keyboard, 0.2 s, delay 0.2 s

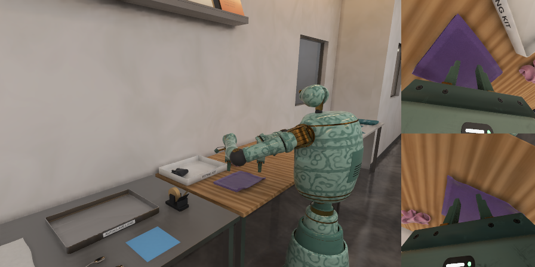R 383 592 1567, 2 97 24, -19 24 -95, 37. L 186 594 1594, 2 97 23, 19 -23 95, 37. Base. Camera 706, 0 22 98, 100 1 0

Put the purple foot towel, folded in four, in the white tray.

R> a14 r2 s3 k3 e7 j1 z4 L> d3 r3 w17 k2 e8 j1 z4
